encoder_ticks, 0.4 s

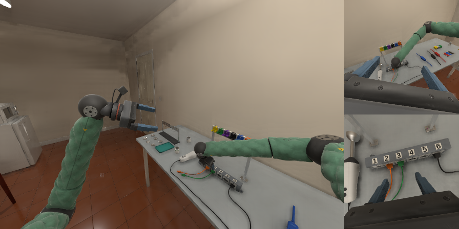R joints 92 38 -112 99 -120 82 118, 853 -232 137, 32 -38 -87, -76 -65 0, 70. L joints 49 29 -10 134 -96 82 -16, 600 101 587, 35 -88 -31, -91 -23 -35, 110. Torso joints 745. Camera 159 4 748, 95 4 -31, 4 -100 0
3100,2476,775,3177,685,2985,3395,70,2601,2373,1938,3577,951,2985,1871,110,745

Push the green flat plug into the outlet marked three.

done
